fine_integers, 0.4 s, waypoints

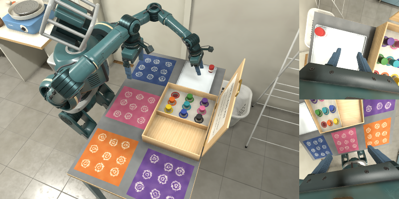R 352 -23 405, 0 0 -100, 0 -100 0, 110. L 578 343 116, 33 0 -94, 0 -100 0, 50. Base. Camera 710 -641 1091, -27 55 -79, 92 38 -5
35161,-2346,40459,-31392,12,-14,11000,57752,34271,11611,30925,58,5280,4957,0,0,0

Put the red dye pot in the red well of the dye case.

35158,-2345,40457,-31393,6,-8,11000,62748,45961,10071,31142,1318,5325,5016,-6,1,0
